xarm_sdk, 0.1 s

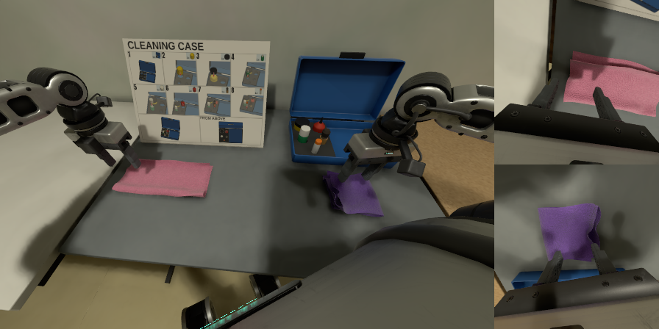R 244 -379 844, 1 3 -100, 28 96 3, 55. L 533 159 833, -1 -2 -100, -49 -87 2, 66. Base. Head -23 50. Camera 111 -30 1197, 59 -25 -77, -39 -92 0
right.set_servo_cartesian([244.3, -379.1, 844.4, 178.3, 0.2, 163.8])
right.set_gripper_position(422)
left.set_servo_cartesian([532.9, 158.9, 832.6, 178.8, 0.0, -29.6])
left.set_gripper_position(508)
base.move(0.0, 0.0, 0.0)
head.move(-23.1, 50.0)

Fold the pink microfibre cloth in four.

right.set_servo_cartesian([217.4, -412.9, 842.9, 178.2, -0.2, 155.2])
left.set_servo_cartesian([532.6, 159.1, 832.6, 178.7, 0.1, -29.8])
